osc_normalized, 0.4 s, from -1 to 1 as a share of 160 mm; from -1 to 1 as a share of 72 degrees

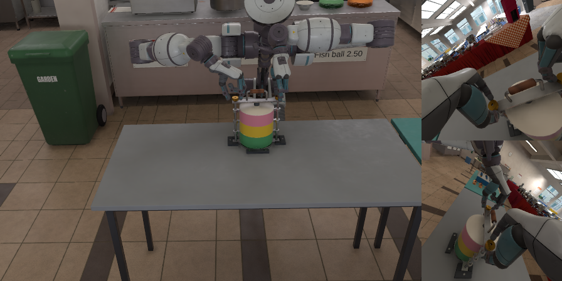R 654 -180 233, 4 10 -99, 30 95 11, 18, tips 21 32 153, 23 85 154, 9 54 90. L 649 10 233, 6 0 -100, -98 -19 -6, 17, tips 22 -33 153, 23 -85 155, 9 -55 85. Camera 2251 -185 1001, -85 -6 -53, -4 100 -4

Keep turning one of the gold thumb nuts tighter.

[0.011, 0.007, 0.001, 0.007, -0.003, 0.469, 0.70, 0.000, 0.000, 0.000, 0.000, 0.000, 0.007, 0.000, 0.000, 0.000, -0.005, -0.004, 0.000, -0.013, 0.020, 0.501, 0.69, 0.000, 0.000, 0.000, -0.007, -0.002, 0.003, -0.003, 0.003, 0.028]
